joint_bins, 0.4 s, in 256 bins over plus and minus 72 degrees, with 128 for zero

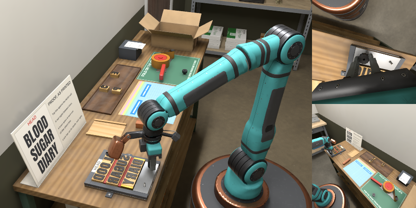R joints -18 -8 120 0 68 13, 530 152 48, 0 0 -100, -8 100 0, 28. Camera 662 1046 942, -13 -81 -57, -99 14 2

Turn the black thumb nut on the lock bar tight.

128 128 128 129 127 211 41
